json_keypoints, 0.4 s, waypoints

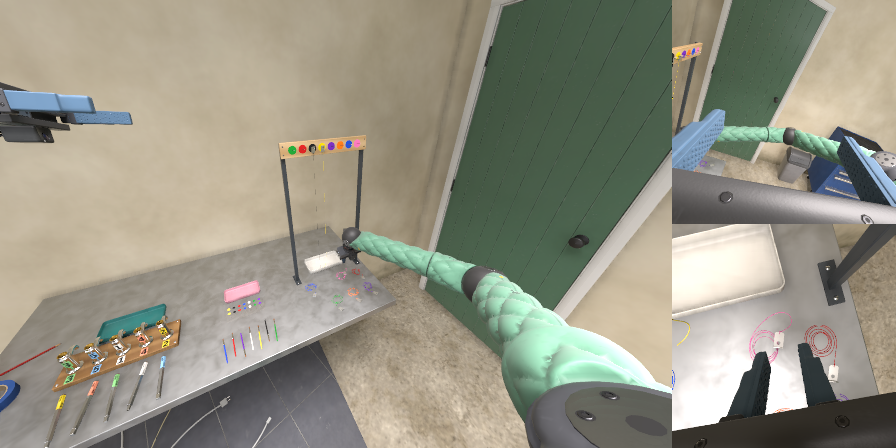R 939 -438 116, 39 -10 -91, 2 -99 12, 28. L 645 139 819, -2 -100 -7, -98 0 22, 110. Camera 142 -43 845, 79 -33 -51, -39 -92 0
{"right": {"points": [891.3, -426.3, 225.8, 938.1, -414.2, 113.3, 939.2, -462.1, 119.0]}, "left": {"points": [646.9, 258.9, 827.6, 581.5, 139.3, 833.1, 708.4, 139.3, 804.8]}}

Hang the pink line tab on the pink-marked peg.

{"right": {"points": [907.3, -424.7, 151.2, 959.0, -413.7, 40.8, 946.1, -460.2, 40.7]}, "left": {"points": [646.9, 258.8, 827.4, 581.5, 139.2, 832.9, 708.4, 139.1, 804.8]}}
